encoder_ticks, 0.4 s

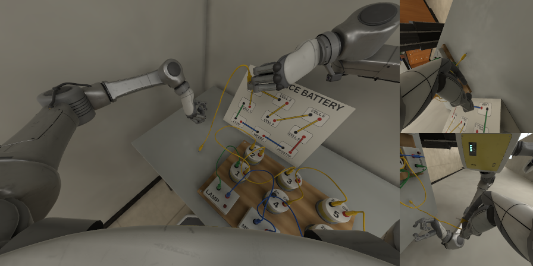R joints 71 85 -70 119 -21 47 33, 486 -126 379, 49 69 -53, -82 58 0, 0, tips 18 41 122, 19 62 123, 7 48 71, -11 45 64. L joints 64 40 -67 79 -66 71 8, 593 -8 134, 27 -77 -58, 86 -8 50, 13, tips 16 -30 122, 18 -71 124, 7 -47 80, -11 -43 71. Torso joints 779. Base. Camera 130 1 618, 59 2 -81, 4 -100 0
2854,3015,1250,3407,1807,2588,2427,0,18,41,122,19,62,123,7,48,71,-11,45,64,2775,2506,1291,2953,1297,2861,2144,13,16,-30,122,18,-71,124,7,-47,80,-11,-43,71,779,0,0,2048

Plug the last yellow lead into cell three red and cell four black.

2854,3016,1251,3408,1808,2588,2428,0,17,44,121,19,60,123,7,48,71,-11,45,64,2773,2504,1289,2952,1291,2852,2145,13,17,-30,122,18,-71,124,7,-47,80,-11,-43,71,779,0,0,2048
